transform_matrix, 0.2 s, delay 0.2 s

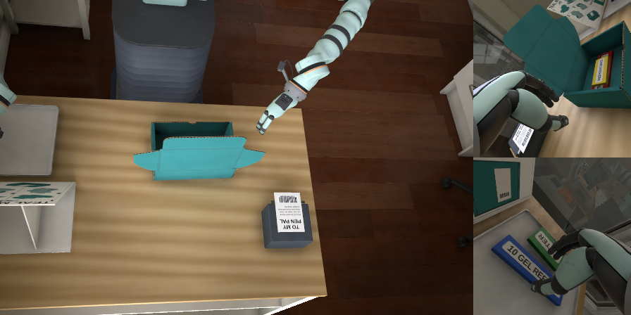R 478 -499 52, 0 0 -100, 1 -100 0, 49, tips 13 9 105, 18 70 105, 3 70 105. L 482 270 153, 19 -18 -97, -72 65 -26, 25, tips 12 -20 105, 18 -58 105, 3 -58 105. Base. Camera 1066 -64 1221, -40 21 -89, 7 98 19
right matrix: 1.000 0.009 0.000 0.478 0.009 -1.000 0.004 -0.499 0.000 -0.004 -1.000 0.052; gripper: 0.049; thumb: 0.013 0.009 0.105; index: 0.018 0.070 0.105; middle: 0.003 0.070 0.105
left matrix: -0.671 -0.717 0.188 0.482 -0.741 0.647 -0.178 0.270 0.006 -0.259 -0.966 0.153; gripper: 0.025; thumb: 0.012 -0.020 0.105; index: 0.018 -0.058 0.105; middle: 0.003 -0.058 0.105
base: 0.000 0.000 0.000

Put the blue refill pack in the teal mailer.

right matrix: 1.000 0.011 0.001 0.478 0.011 -1.000 0.003 -0.497 0.001 -0.003 -1.000 0.047; gripper: 0.050; thumb: 0.013 0.008 0.105; middle: 0.003 0.071 0.105
left thumb: 0.012 -0.020 0.104
